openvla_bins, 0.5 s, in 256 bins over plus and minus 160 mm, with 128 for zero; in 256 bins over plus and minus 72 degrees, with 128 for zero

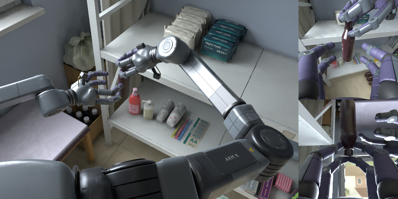R -108 -142 1031, -72 9 69, -51 61 -61, 28, tips 22 -22 176, 22 25 175, -22 7 170, -22 -7 170. L -156 -61 1037, 67 -29 68, 70 54 -46, 76, tips 22 48 176, 22 -47 176, -22 -47 176, -22 47 176. Camera 1299, 5 -68 -73

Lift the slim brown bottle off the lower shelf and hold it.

129 128 128 128 128 128 22 128 128 128 128 128 128 128 128 128 128 128 128 131 127 132 128 128 128 128 128 128 128 128 128 128 128 128 128 128 128 128
